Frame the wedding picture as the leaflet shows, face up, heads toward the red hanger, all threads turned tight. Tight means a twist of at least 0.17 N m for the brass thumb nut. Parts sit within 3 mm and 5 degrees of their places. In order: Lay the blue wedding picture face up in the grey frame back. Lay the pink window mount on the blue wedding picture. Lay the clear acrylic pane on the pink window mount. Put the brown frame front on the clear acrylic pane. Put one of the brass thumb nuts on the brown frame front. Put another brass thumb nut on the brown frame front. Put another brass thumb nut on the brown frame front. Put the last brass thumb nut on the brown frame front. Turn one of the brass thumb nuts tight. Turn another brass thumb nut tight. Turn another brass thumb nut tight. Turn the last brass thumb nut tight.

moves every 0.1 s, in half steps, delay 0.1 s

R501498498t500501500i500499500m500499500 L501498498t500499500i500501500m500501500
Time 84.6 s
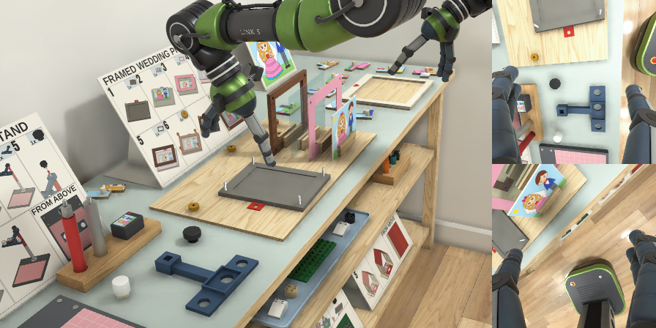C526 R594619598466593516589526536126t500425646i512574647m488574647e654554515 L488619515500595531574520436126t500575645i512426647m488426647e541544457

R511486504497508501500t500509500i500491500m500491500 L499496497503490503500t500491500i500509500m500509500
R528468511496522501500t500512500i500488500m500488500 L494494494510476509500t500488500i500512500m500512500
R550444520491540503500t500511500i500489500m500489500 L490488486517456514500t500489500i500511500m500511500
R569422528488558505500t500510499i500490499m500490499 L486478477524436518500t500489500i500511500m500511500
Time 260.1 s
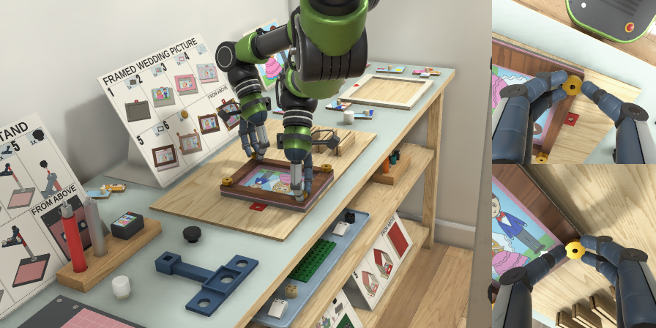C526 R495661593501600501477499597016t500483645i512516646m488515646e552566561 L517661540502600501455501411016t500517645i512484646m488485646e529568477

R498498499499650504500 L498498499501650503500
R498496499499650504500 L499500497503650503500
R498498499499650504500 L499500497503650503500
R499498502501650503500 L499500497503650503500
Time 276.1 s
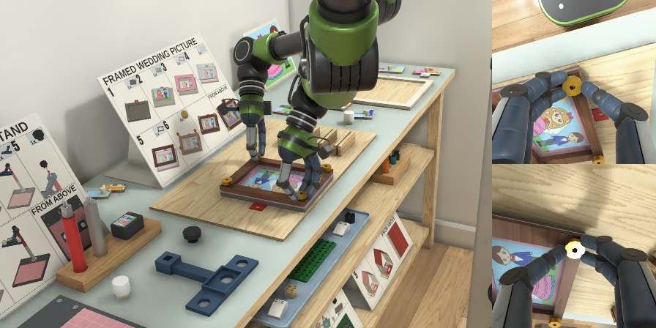C526 R495662593501600500529499596015t500483645i512516646m488515646e558569557 L517662540501600500416501446015t500517645i512484646m488484646e530570471

R497498501501650503500 L499500497503650503500
R499498502501650503500 L501500498503650503500
R499498502501642503500 L501498498503644503500
R499498502501630503500 L501498498503632503500
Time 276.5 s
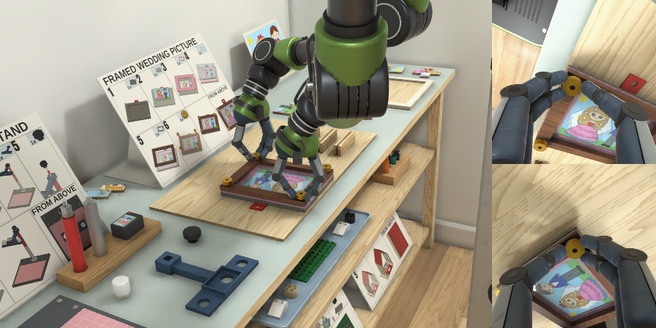C526 R495662593502600499595498531015t500483645i512516646m488515646e572575544 L517662541501600498407502537015t500517645i512484646m488485646e530575453

R499498502503616503500 L501498498506618502500
R497496501503586503500 L500498500506586502500
R498496499503550505500 L498498499506550502500
hold
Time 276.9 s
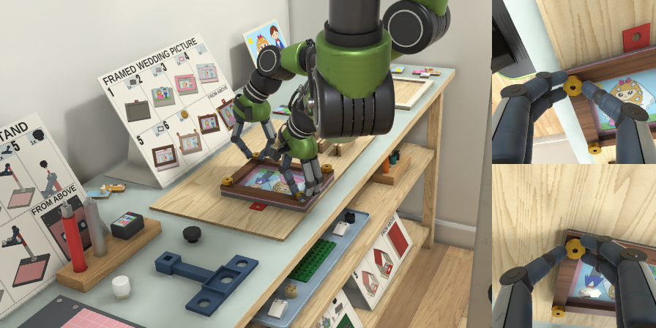C526 R495662594501600499596499470015t500483645i512516646m488515646e576576539 L517662541500600499446501584015t500517645i512484646m488485646e530576445

R500498500
hold
hold
R500498500500496500500t500506498i500494498m500496499 L501498498500496500500t500494498i500504498m500505498
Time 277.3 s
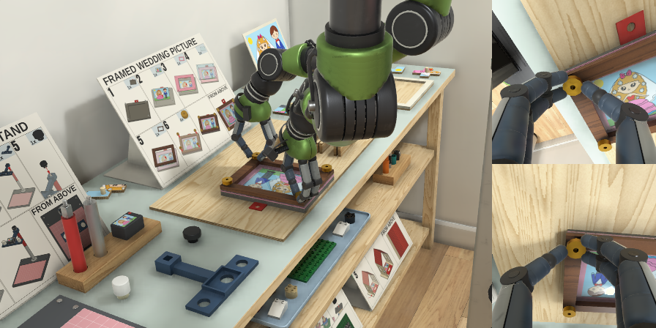C526 R495662594499600500594500466015t500484645i512517647m488515646e577576539 L517662541499600500450500587015t500517645i512484646m488485646e530576444

R501496498500490500500t500501500i500499500m500499500 L503498499500490500500t500499500i500501500m500501500
R503494499500472500500t500499500i500501500m500501500 L503496499500472500500t500501500i500499500m500499500
R503492499500450500500t500497500i500502500m500502500 L503494499500450500500t500502500i500498500m500498500
R501494498500420500500t500497500i500503500m500504500 L501494498500420500500t500503500i500496500m500496500
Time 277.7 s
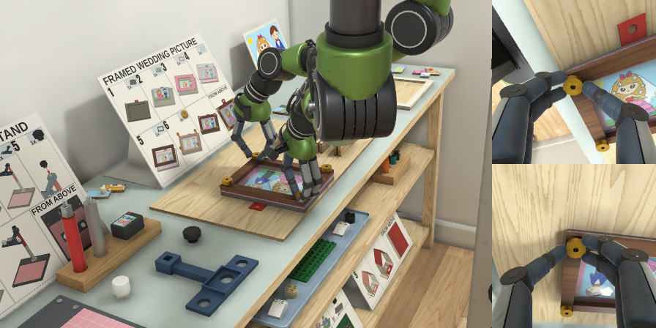C526 R495661594500600500597500474018t500482645i512518647m488517646e576576540 L517661541500600500442500582018t500519645i512483646m488484647e530576445

R501496498500394500500t500497500i500504500m500504500 L501496498500396500500t500503500i500496500m500496500
R501498496499374502500 L501498498500376500500t500503500
R499496497501362503500 L500498500499362502500
R499496497499356502500t500498500m500501500 L501498498499354502500i500499500m500498500
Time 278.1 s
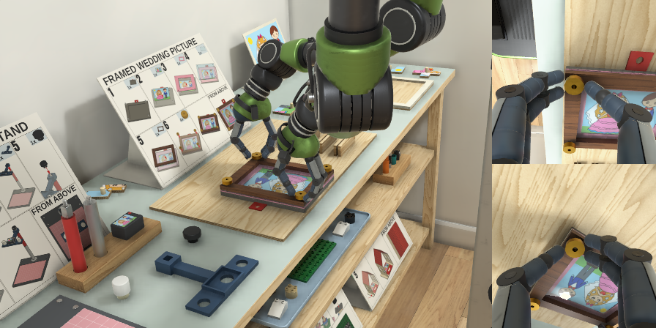C526 R495661593501600500595499533025t500479645i512522647m488521646e571574546 L517661540501600500407501536026t500522645i512479646m488480647e531575455

R501498498499352502500m500501500 L501496498499352502500i500499500m500498500
R501498496497350501500m500501500 L501496496497352501500i500499500
R501498496498350499500t500499500m500501500 L501496496498352499500i500499500
R501496496499350497500 L501496496498352499500
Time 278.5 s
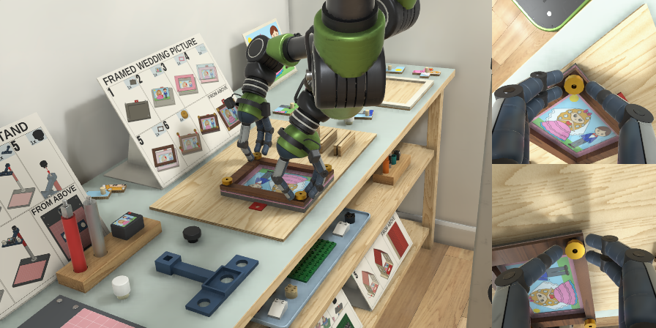C526 R495661594499600501548500588027t500477645i512522647m488522647e562571554 L517661540500600501407501464028t500523645i512478646m488478647e531572466

R503496497501352498500 L501498496498352499500
R505496497501352498500 L501498496496350499500
R505496497501352498500 L503498497497350497500
R503496497501350496500 L503496497499350497500
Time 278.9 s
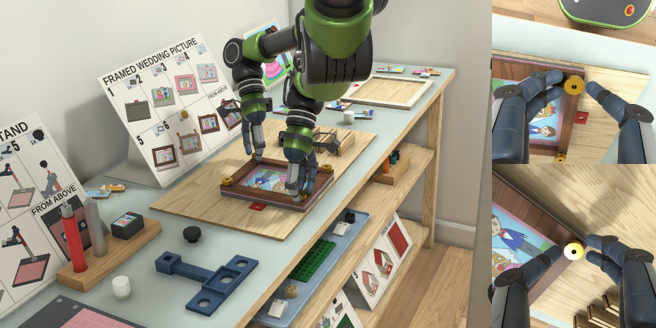C526 R495661594498600500457499590028t500477645i512522647m488522647e547563562 L517661540499600501476501403028t500523645i512478646m488478647e527566480

R503496497501350496500 L503496497499352497500
R503496497503350497500 L501496496501352498500
R504496499503350497500 L501498496501352498500
R504498499503350499500 L503498499501350498500
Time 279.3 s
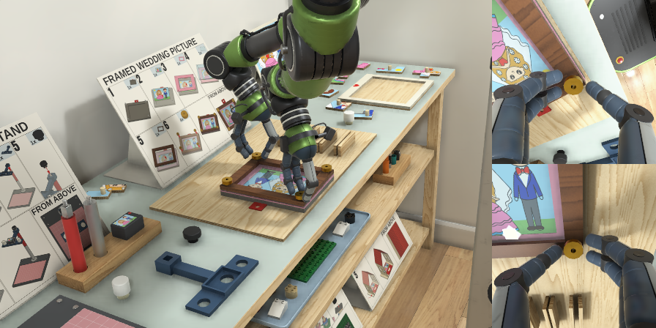C526 R495661594498600499404499527028t500477645i512522647m488522647e544563558 L518661540498600500557501418028t500523645i512478646m488478647e522568477

R502496501504350499500 L503498499501350498500
R502498501504352499500 L502498501501350496500
R500498500504352501500 L502498501503352499500
R500498500504350501500 L500500500503352499500
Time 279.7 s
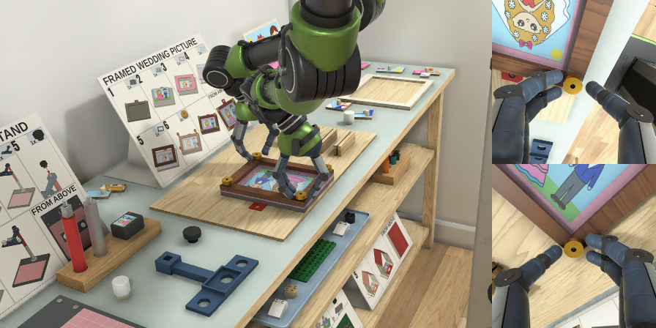C526 R495661594499600498416499445028t500477645i512522647m488522647e553569549 L518661540499600499599501488028t500523645i512478646m488478647e522572464

R501498498504350501500 L500500500503352499500
R500498500504350501500 L500500500504350499500
R500498500503350503500 L500498500504350501500
R500498500503362503500 L500498500504362501500
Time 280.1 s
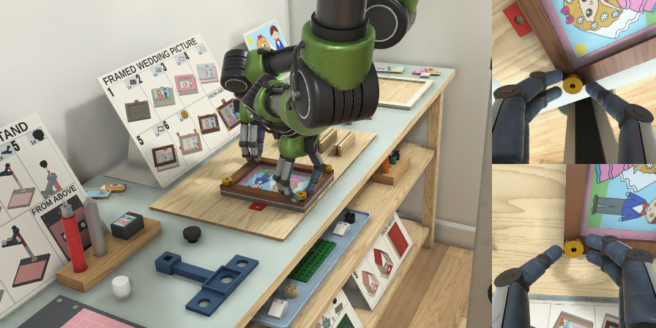C526 R495661594501600498486498401028t500477645i512522647m488522647e567574542 L518661540500600498574501567028t500523645i512478646m488478647e527576450

R500500500504378506500 L499500502504378501500
R498500499504392506500 L499502502504392501500
R497500501503420505500 L501502503504420501500
R497498503503454505500
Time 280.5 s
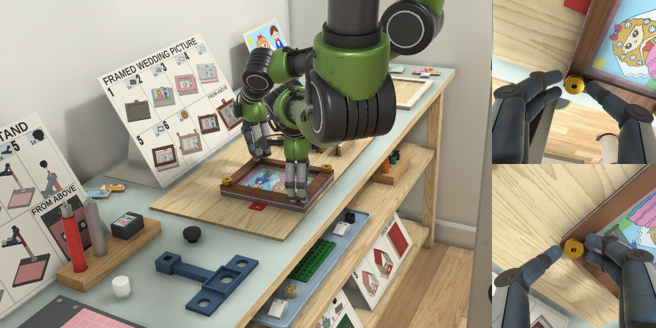C526 R495661594501600499553499415028t500477645i512522647m488522647e575576539 L517661540500600499514501599028t500523645i512478646m488478647e529576443

hold
hold
R501498498
hold
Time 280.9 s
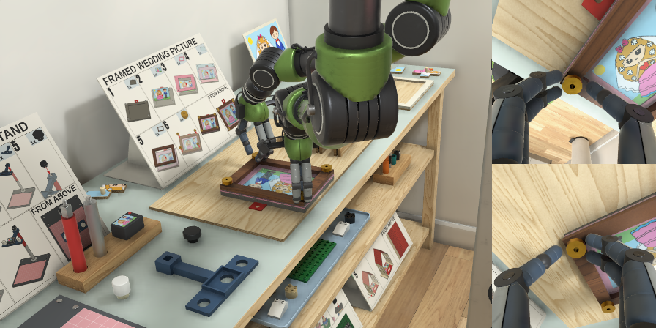C526 R495661594499600500564500423028t500477645i512522647m488522647e576576538 L518661541500600500501500600028t500523645i512478646m488478647e529576443

hold
R501498498501500498500t500501500i500497499m500498500 L501498498t500499500i500501500m500502500
R503498497501502498500t500504500i500494499m500495500 L499498496499502502500t500495500i500505500m500505500
R503498497501504498500i500495500 L499498496499504502500m500505500
R503500497501510498500t500504500i500496500m500495500 L501498498500510500500t500495500i500505500m500505500
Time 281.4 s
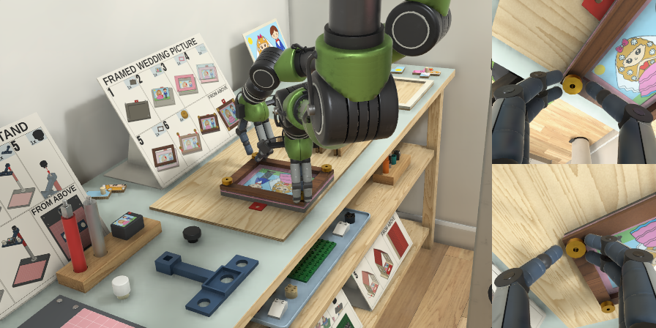C526 R495661594500600500563500423023t500479645i512519646m488520647e576576538 L517661541500600500501500600023t500521645i512480647m488480647e529576443

R501500498500528500500t500504500i500497500m500496500 L501498498500528500500t500499500i500501500m500501500
R501500498500550500500t500502499m500498499 L501498498500550500500t500496499i500502499m500503499
R501498498500578500500t500506498i500495498m500496498 L501500496500578500500t500493497i500504498m500504498
R503498499500600500500t500510496i500493497m500493497 L503498499500600500500
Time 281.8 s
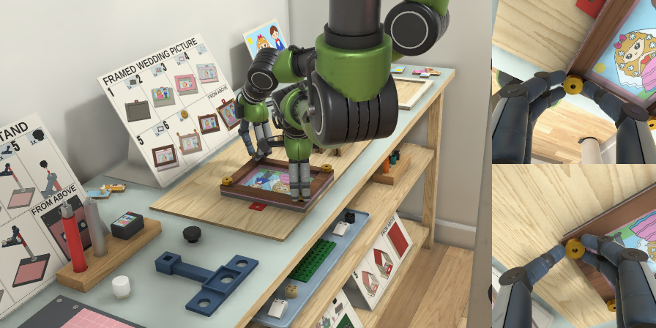C526 R495661594500600500549499413018t500481645i512517647m488516646e574576539 L517661541499600499519501598019t500519646i512483646m488483647e529576444

R503498499501618498500m500494498 L503498499503618499500t500492497i500505499m500506498
R501498498503632499500i500493498 L503498499503632499500t500491497i500506498
R501498498503640499500 L503498499503640499500t500491497i500507498m500507498
R501498498503644499500 L503496499501644498500
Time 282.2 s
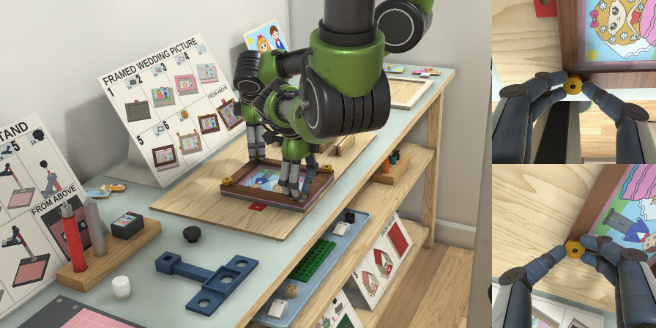C526 R495661594500600499484499401016t500482645i512516646m488515646e563573543 L518661540499600500576501565016t500517645i512484646m488485646e526575452

R501498498501644498500 L501496498499646497500t500491497i500507498
R501496496501644498500 L501496498498646499500
R501496496499644497500 L501498498498644499500
R501496496499646497500 L501498498498644499500
